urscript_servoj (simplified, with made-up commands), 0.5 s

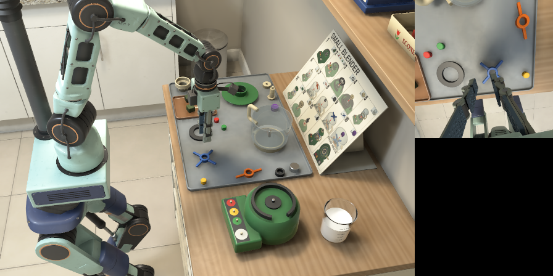R joints 18 13 29 122 -9 48 7, 405 55 104, -1 -1 -100, 16 -99 1, 31. Torso joints 336. Base. Camera 246 -964 1080, 12 71 -70, 99 -16 0
servoj([0.3140, 0.2206, 0.5140, 2.1243, -0.1544, 0.8460, 0.1306])
rq_move(197)
set_torso([0.336])
set_base([0.000, 0.000, 0.0000])

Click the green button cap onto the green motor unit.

servoj([0.0668, 0.5046, 0.4945, 1.8210, -0.2933, 0.8960, 0.3674])
